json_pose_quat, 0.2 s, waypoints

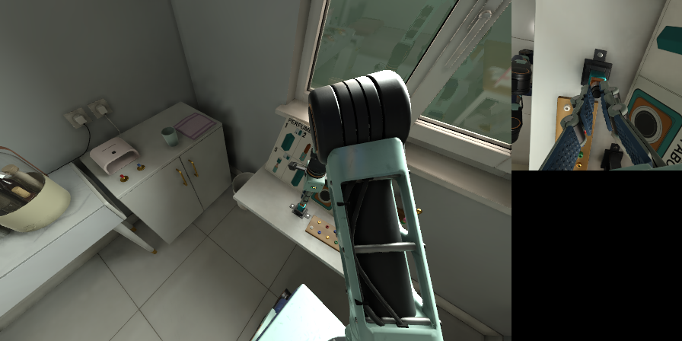R 394 339 116, 0 1 -100, 82 58 1, 12. Base. Camera -29 188 800, 43 45 -78, 72 -69 0
{"arm": {"position": [0.394, 0.339, 0.116], "rotation": [0.003, -0.460, -0.888, -0.005], "gripper": 0.012}, "base": [0.000, 0.000, 0.000]}

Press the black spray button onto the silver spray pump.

{"arm": {"position": [0.394, 0.339, 0.107], "rotation": [0.003, -0.460, -0.888, -0.004], "gripper": 0.000}}
